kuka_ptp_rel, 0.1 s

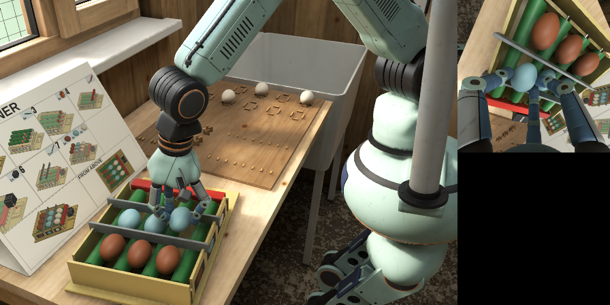R joints -52 34 96 -14 41 52, 341 429 107, 12 3 -99, 98 18 12, 30, tips 0 -46 147, 9 6 147, -11 7 148. Torso joints 291. Base. Camera -12 955 650, 34 -77 -55, -91 -41 0

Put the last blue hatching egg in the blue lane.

GRIP(15.6)
